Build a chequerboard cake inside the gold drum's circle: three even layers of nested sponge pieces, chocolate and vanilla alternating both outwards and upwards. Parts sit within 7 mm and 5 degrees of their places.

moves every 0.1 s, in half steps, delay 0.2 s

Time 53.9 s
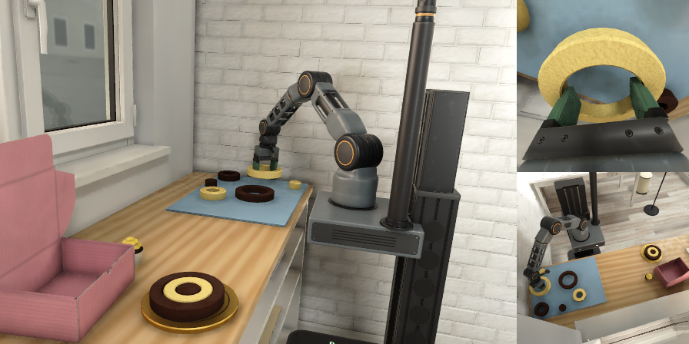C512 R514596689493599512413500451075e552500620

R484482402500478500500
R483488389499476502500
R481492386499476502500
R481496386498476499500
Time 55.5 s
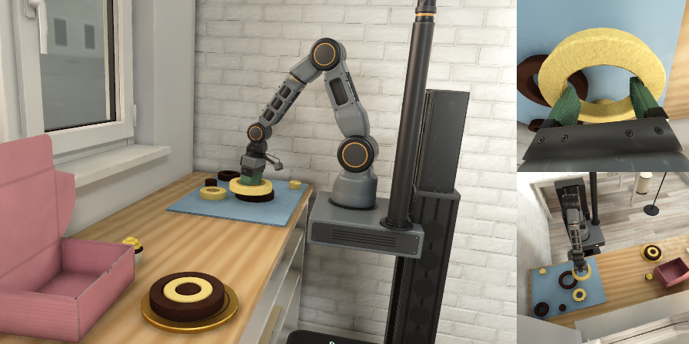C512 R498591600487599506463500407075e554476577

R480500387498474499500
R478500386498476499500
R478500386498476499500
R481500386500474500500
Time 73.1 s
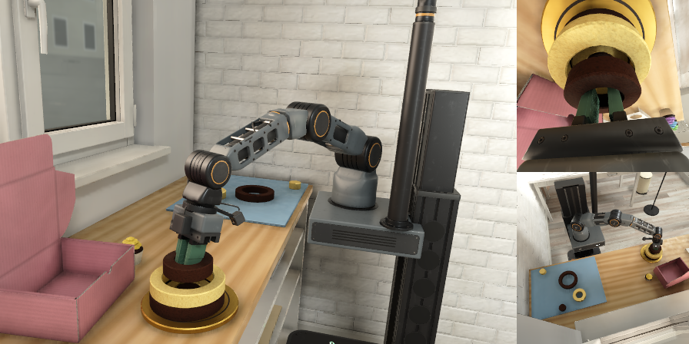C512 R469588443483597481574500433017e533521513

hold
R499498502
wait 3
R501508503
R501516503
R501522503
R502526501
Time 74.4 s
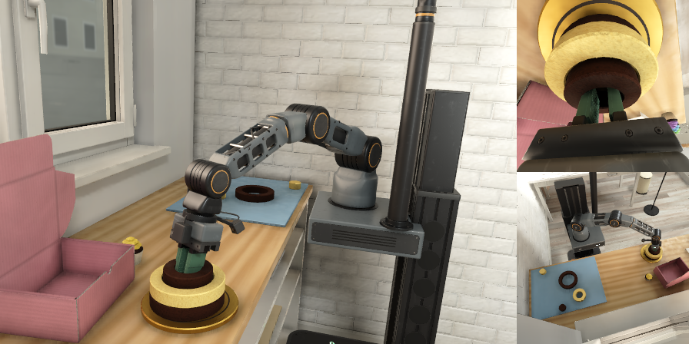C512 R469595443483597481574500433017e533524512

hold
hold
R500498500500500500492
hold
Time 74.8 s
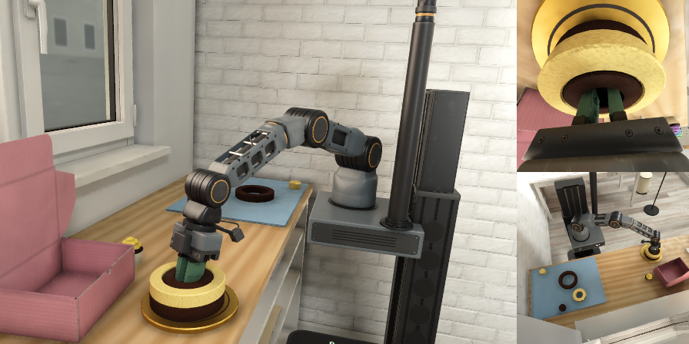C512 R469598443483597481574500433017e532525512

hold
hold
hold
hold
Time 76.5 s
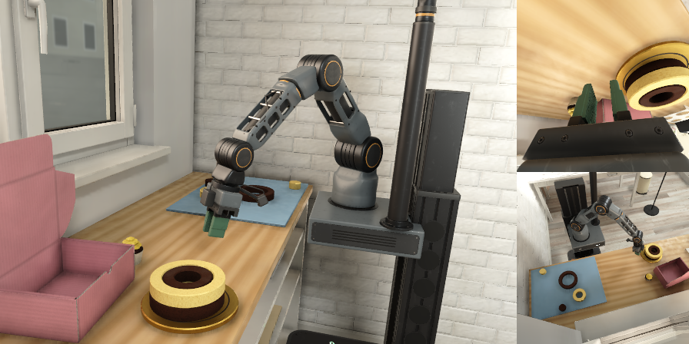C512 R479588489478597488542498409032e543489537

R524504611501528498500
R524502611501526498500
R522502609501526498500
R524502611501528498500
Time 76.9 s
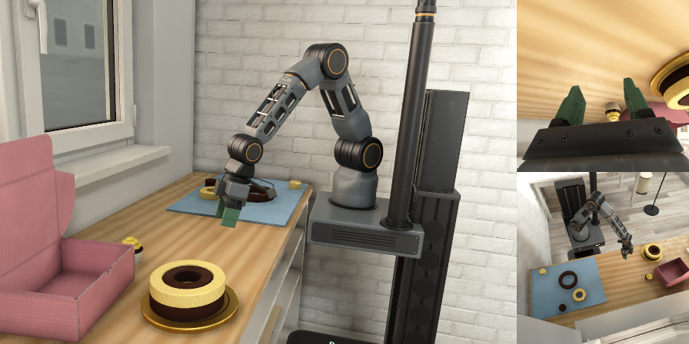C512 R484588513476597492524498403059e548481547

R524502611501528498500
R524502611501528498500
R524502611501526498500
R527502610501526498500
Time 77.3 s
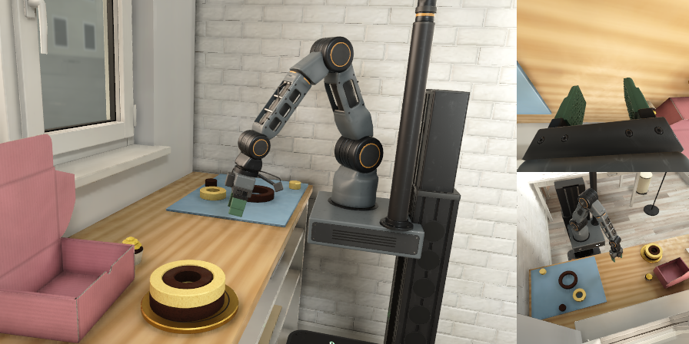C512 R490589536476597497504498400059e554477557

R528502608501528498500
R530502610500528500500
R531502608501528498500
R532502609501528498500
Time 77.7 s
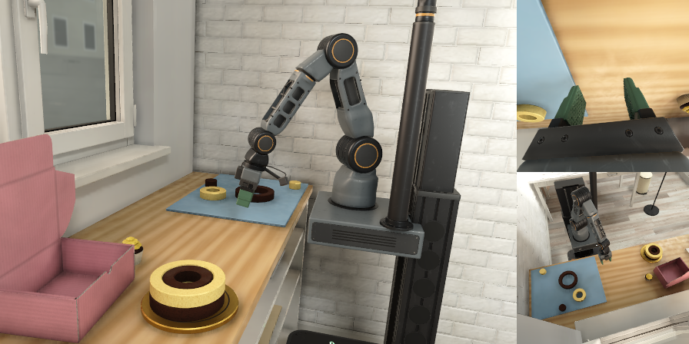C512 R496589559477597501484497401059e559474565

R534502607501526498500
R535502608501526498500
R536502607501528498500
R539502606501528498500
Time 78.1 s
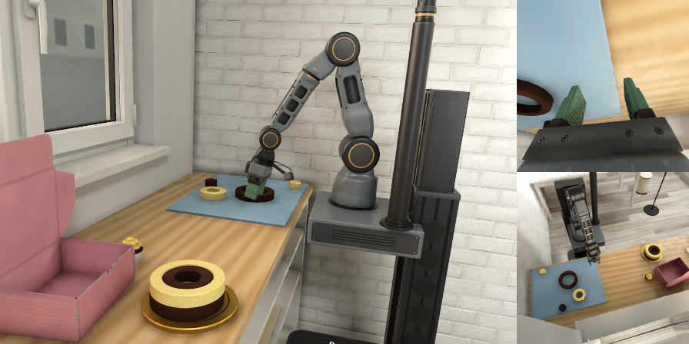C512 R504590581478597505465497406059e563473571

R539502606501528498500
R541502607501528498500
R541504607501526498500
R541502607501526498500
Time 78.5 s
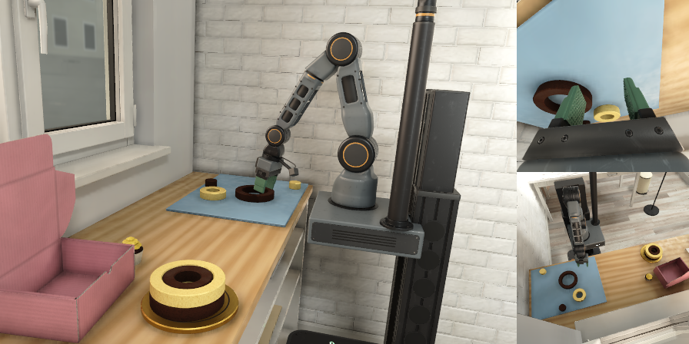C512 R513591603481598509447497415059e566473576

R541502607501528498500
R541502607501528498500
R541504607501528498500
R541504607501526498500
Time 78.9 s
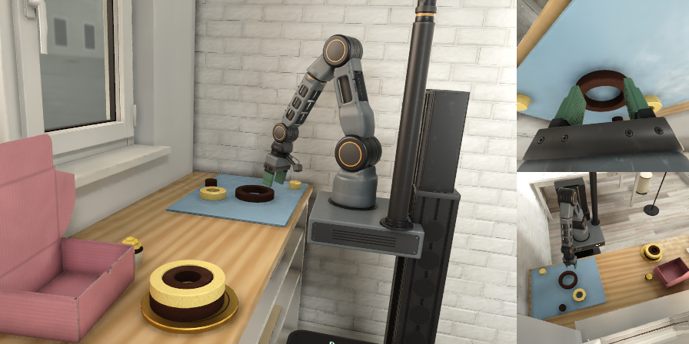C512 R521591622483598512433498426059e566474582

R542504608501526498500
R542504608499528497500
R542504608499528497500
R542506608501528498500
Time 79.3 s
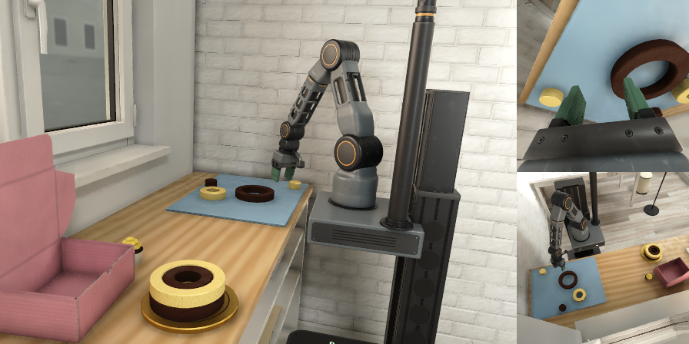C512 R532592647487598515418498442059e566477595

R541508607501526498500
R540512605501526498500
R537518595501524498500
R528522572501518498500
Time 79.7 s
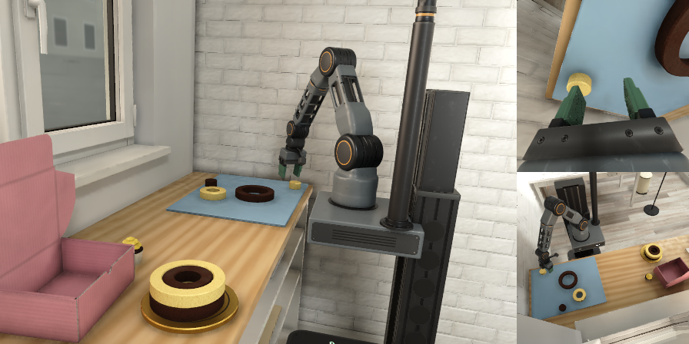C512 R541593669491598517409499459059e567483607

R517524546501512498500
R508516524
hold
hold
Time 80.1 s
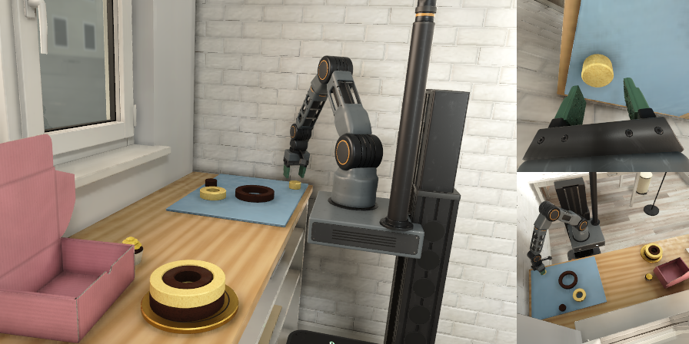C512 R546598679494598518405500468059e567488615

hold
hold
R503510499500500500497
R506520499
R504526498
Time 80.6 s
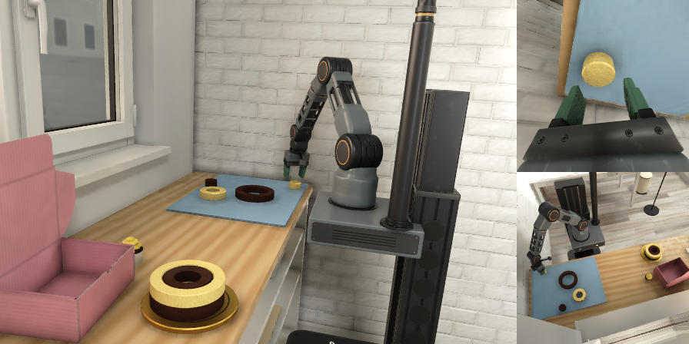C512 R545598680494598518405500468059e567488615

R500522500500500500497
R500514500
R500508500
hold
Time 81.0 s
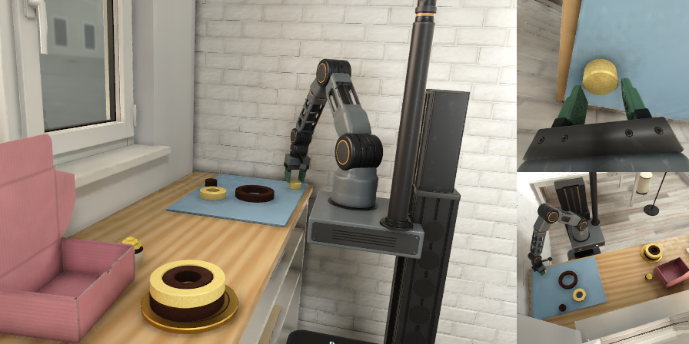C512 R546602680494598518405500468053e566490617

hold
R500500500500500500497
R500500500500500500496
hold
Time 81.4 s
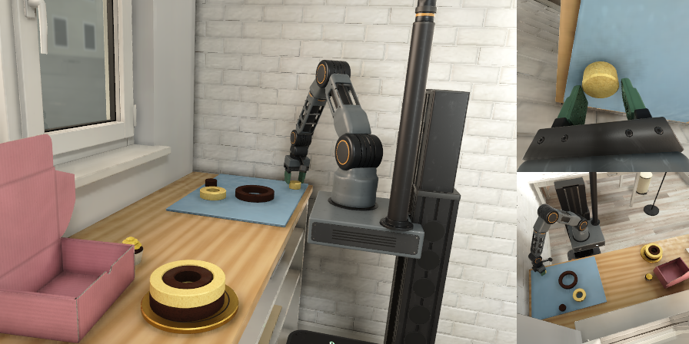C512 R546603679494598518405500468053e566491618

R500500500500500500497
hold
hold
hold
hold
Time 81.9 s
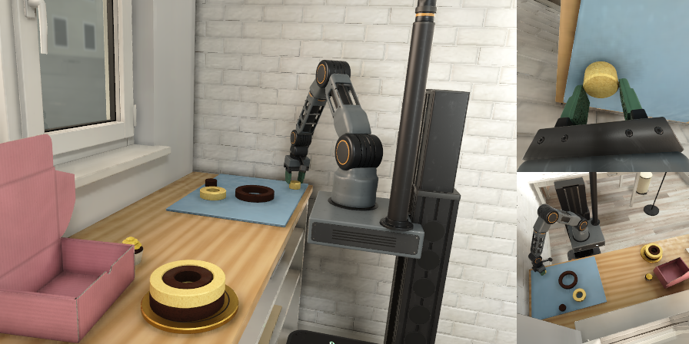C512 R546603679494598518405500468047e566491618

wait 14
R500482500
R500462500
R500452500
R500458500
R500474500
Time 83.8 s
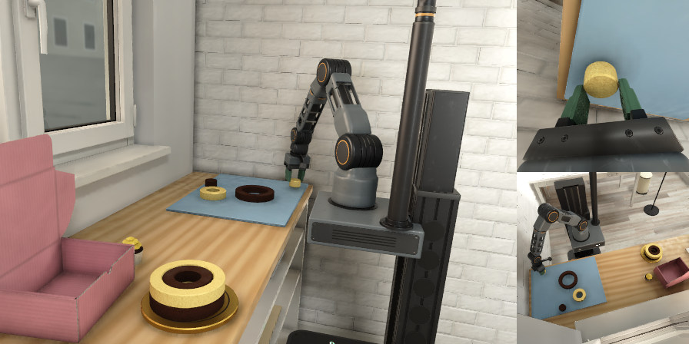C512 R546598679494598518405500468047e567488614

hold
hold
hold
R492488483500496500500
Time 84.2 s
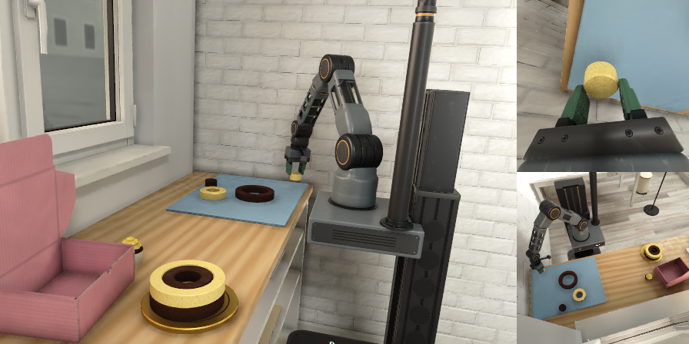C512 R546594679494598518405500468047e568486612

R482476459500490500500
R471472429500482500500
R462480409500476500500
R456486398500472500500
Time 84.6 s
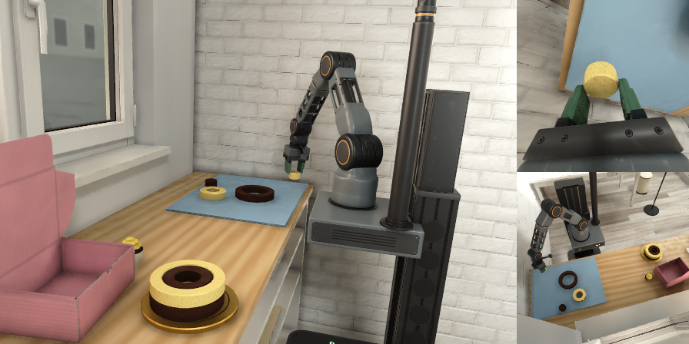C512 R544590674493598518407500464047e568484609

R454490394500472500500
R454492394500472500500
R455494395499472502500
R456496393497472501500
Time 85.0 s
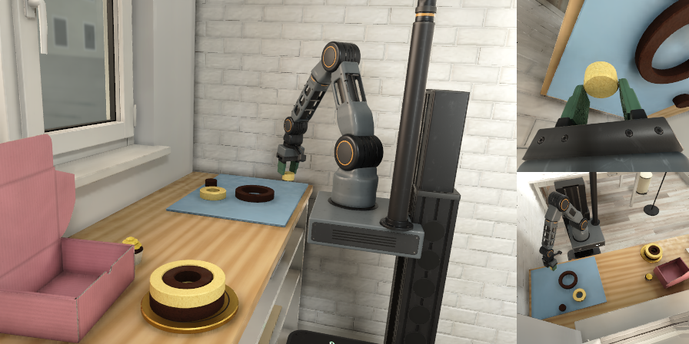C512 R533588650489598517417500444047e567476593

R455496392498472499500
R454496394500472500500
R454496394499472502500
R454496394499472502500
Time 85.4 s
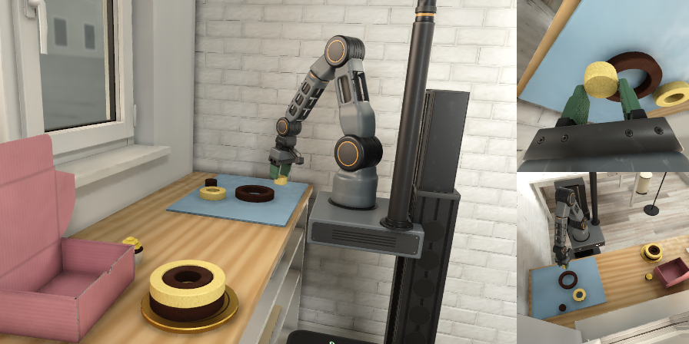C512 R523587627487598514430501429047e568473582

R455496392498472499500
R455496392498472499500
R454496394499472502500
R455498392499472502500
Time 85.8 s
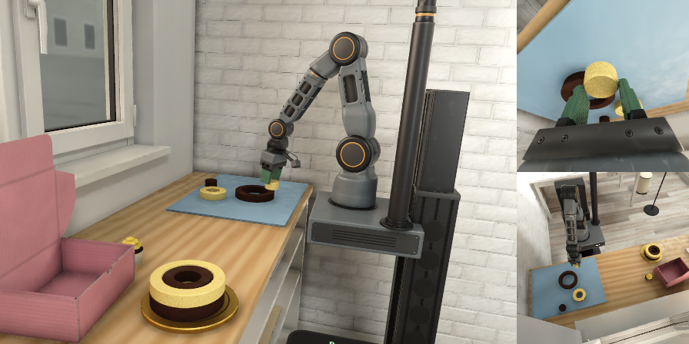C512 R514586605484598511445501416047e569472575

R458498392499472502500
R458496392498472499500
R458496392498472499500
R459496390497472501500
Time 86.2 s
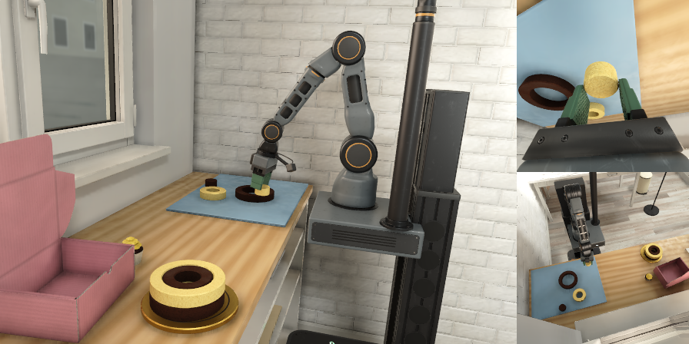C512 R504585582482598508463501407047e567472570

R461498389499472502500
R464498389500472500500
R463496388498472499500
R465496387497472501500
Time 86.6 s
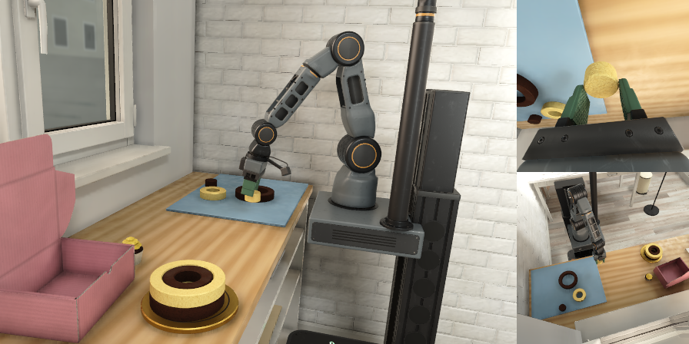C512 R496584560481598504483501402047e562473565

R468496387497472501500
R468498387499472502500
R469498385500472500500
R472498384500472500500
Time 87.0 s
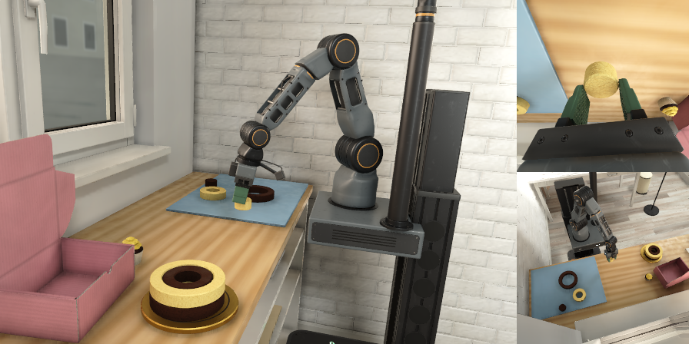C512 R490584536481598500503500400047e556476557

R472496384498472499500
R472496384497472501500
R471496386497472501500
R474498386500472500500
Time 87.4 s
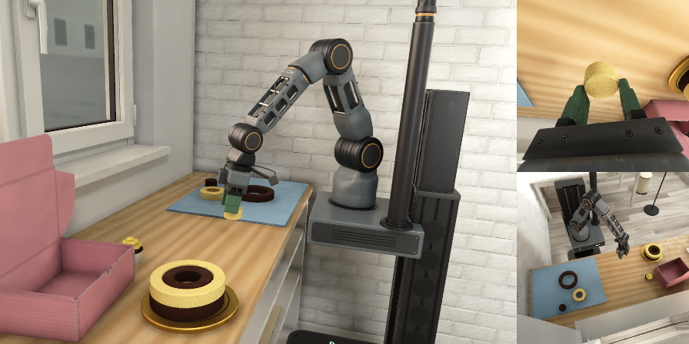C512 R484583512481598496522500403047e549481548

R474498386500472500500
R474498386500472500500
R474498386497472501500
R474498386497472501500
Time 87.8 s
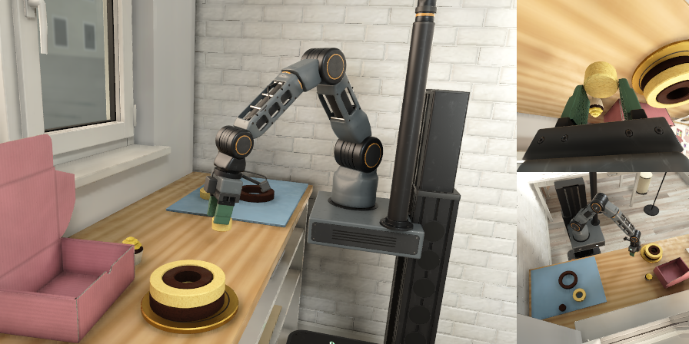C512 R479582491482598493539501408047e545486539

R474498386500472500500
R474500386500472500500
R474502388497474501500
R477506398497476501500
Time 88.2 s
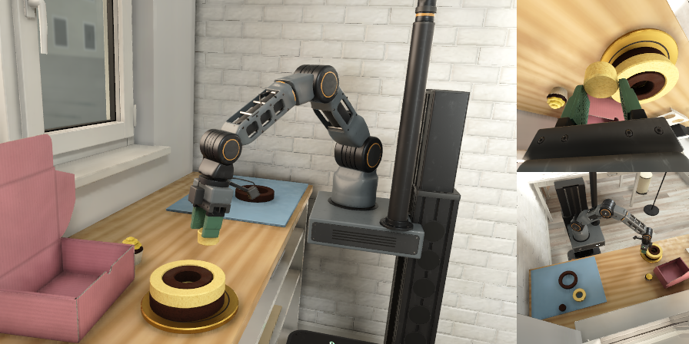C512 R473581464485598490559501419047e537502524

R478508408499478502500
R481516424500482500500
R487522445500486500500
R492518468
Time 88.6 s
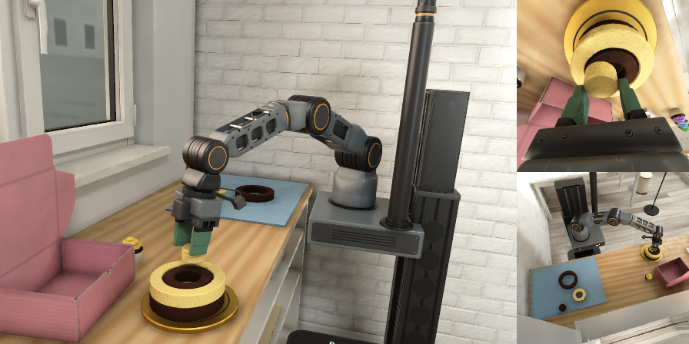C512 R468583445487598487571500430047e532524513

R496508488
hold
hold
hold
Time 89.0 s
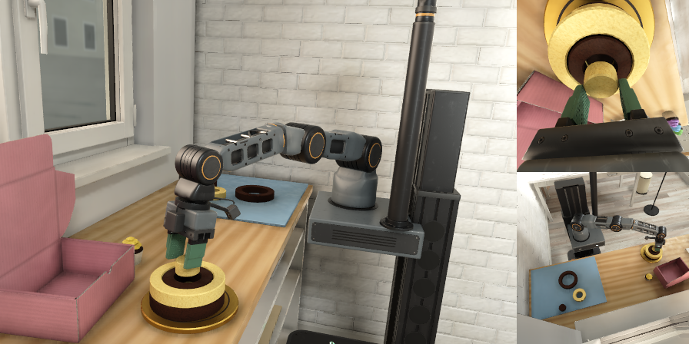C512 R467585441487598486574500432047e531535510

R502506501
R501512503
R501520503
R501524503500498500500
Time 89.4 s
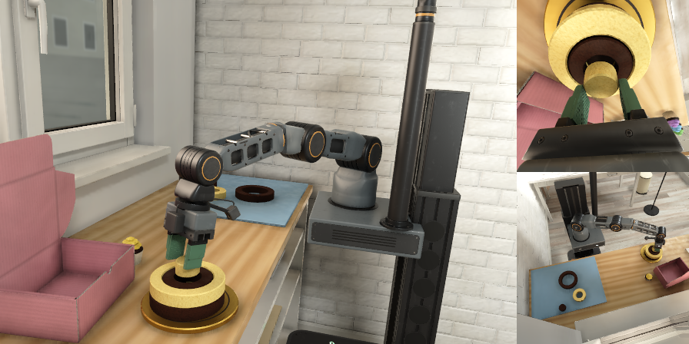C512 R467587441487598486573500432047e531534510

R500524500
R500522500
R500516500
R500510500500500500507
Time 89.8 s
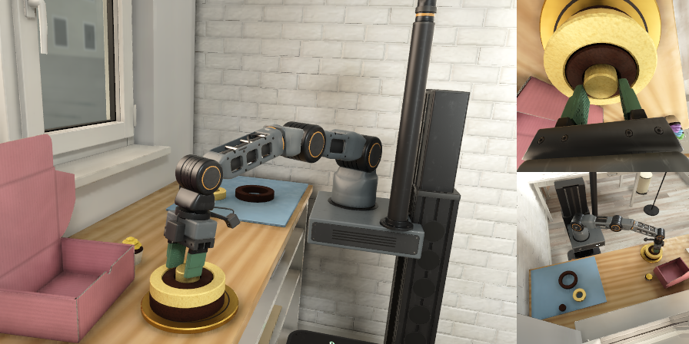C512 R467592441487598486574500433047e531535510

R500504500
hold
hold
hold
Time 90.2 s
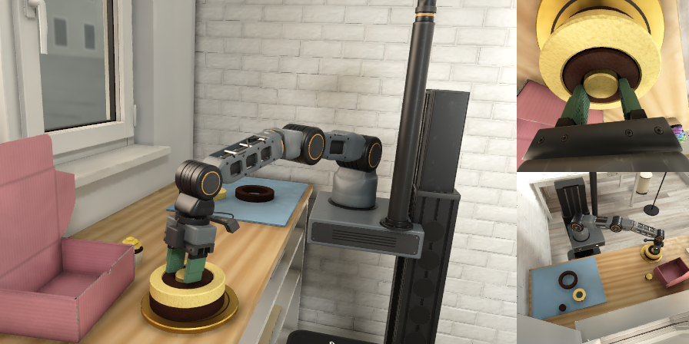C512 R467593441487598486574500433047e531536510

hold
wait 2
R500484500
R501470506500502500500
R505464525500506500500
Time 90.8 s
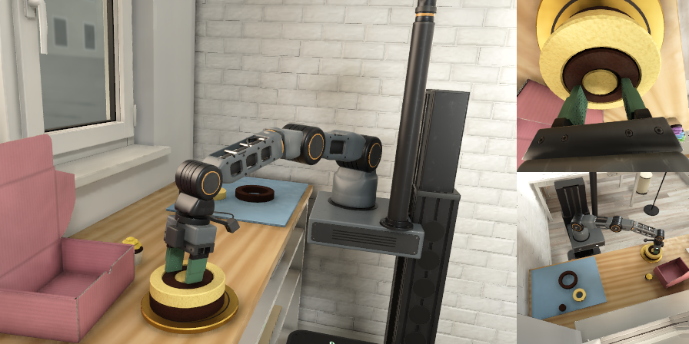C512 R467592441487598486574500433054e531535510

R508470549500512500500
R512476576498516499500
R519486597500522500513
R520494610500524500500
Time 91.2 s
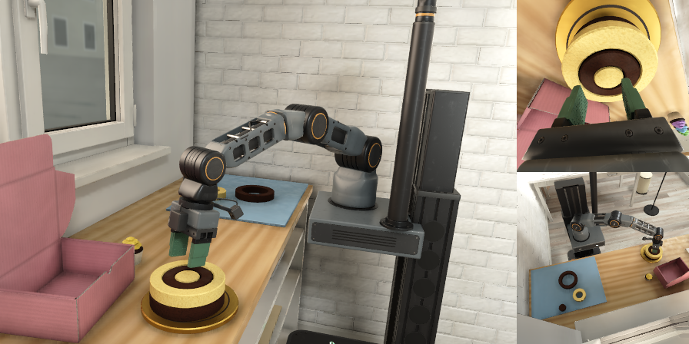C512 R469586450486598487569500427054e533517516

R523500612501524498500
R520504613501526498500
R520506613501526498500
R520506613501526498500
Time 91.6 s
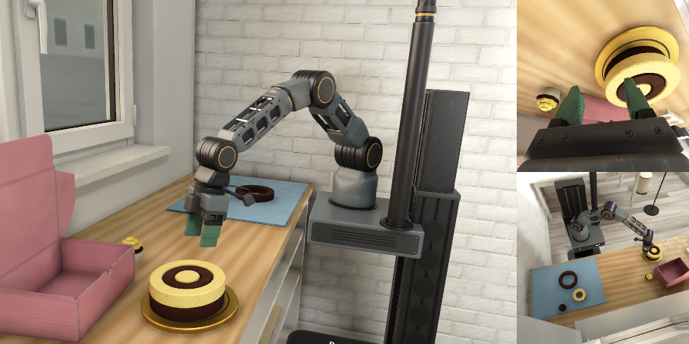C512 R473585473484598489554499416067e538498528

R520506613502524497500
R520504610501524498500
R520504610501526498500
R519504612501526498500
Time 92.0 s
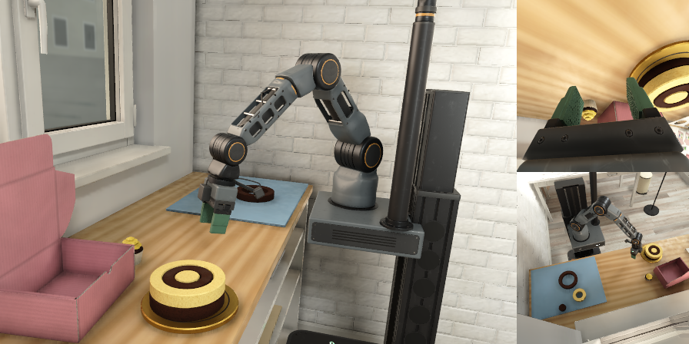C512 R478587497483598492539499408067e542488539

R519506612501526498500
R520506610501524498500
R520504610501524498500
R520504610501526498500
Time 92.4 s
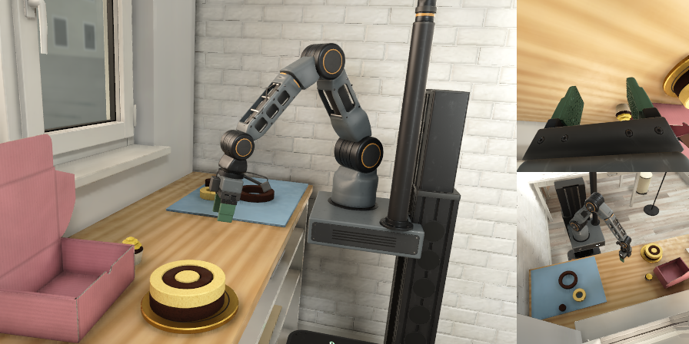C512 R482588520483598495521499402067e546482550

R520504610501526498500
R520504610501526498500
R517504611503526499500
R517504611503524499500
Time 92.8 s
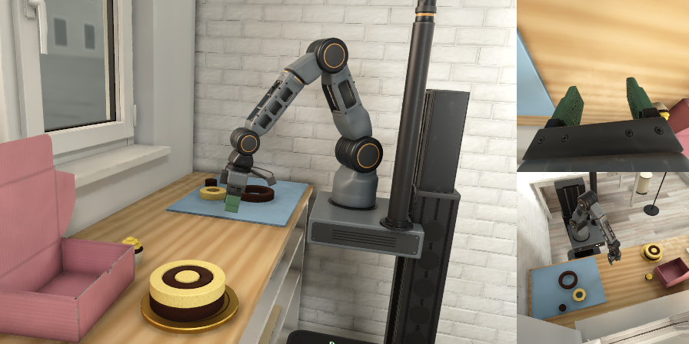C512 R486589543483598498502498400067e550478559

R517504611501524498500
R520506610500526500500
R519506612500526500500
R517504611501524498500
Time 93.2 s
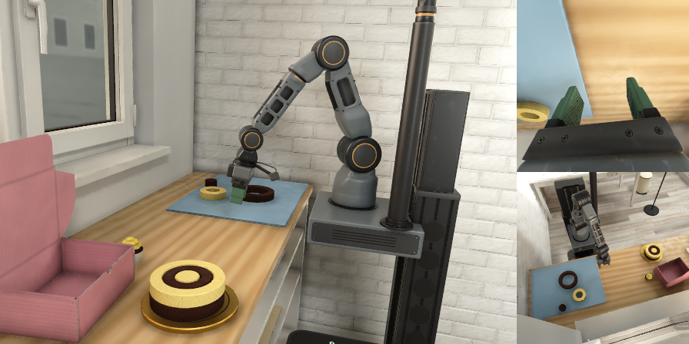C512 R490590564483599501486499401067e553476565

R517504611501524498500
R517504611501526498500
R519506612501526498500
R516506612501526498500
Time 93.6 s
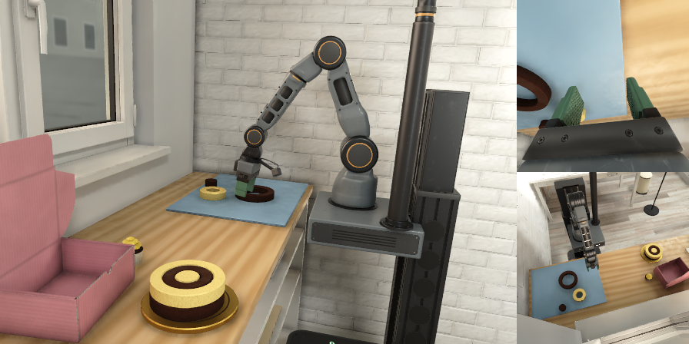C512 R495591590484599504466498406067e554476575

R517506611501526498500
R516506612503524499500
R516510612503524499500
R515512609501524498500
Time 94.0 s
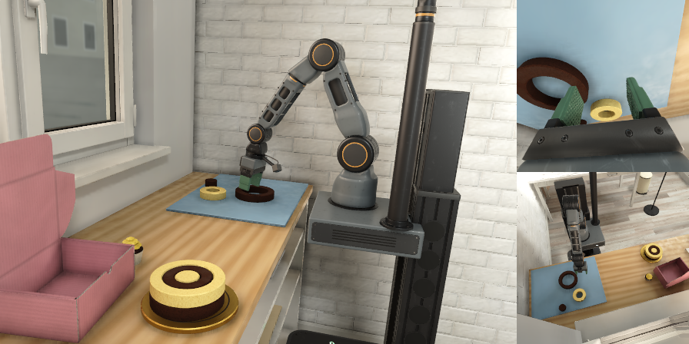C512 R499592613486599507449499414067e553478583

R516518605501524498500
R512522586501520498500
R508526559500512500500
R503520531500506500500
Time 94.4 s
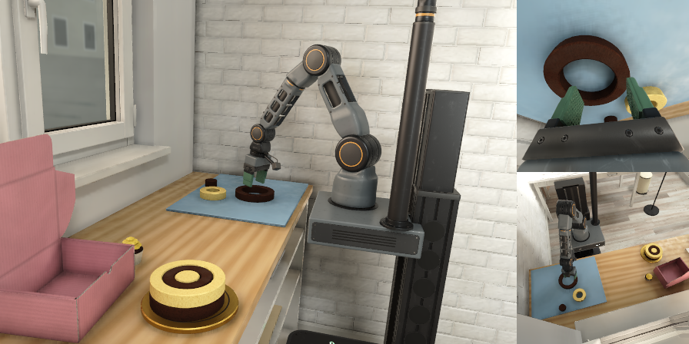C512 R503595634488599509436499423067e551482594

hold
hold
hold
R500502500
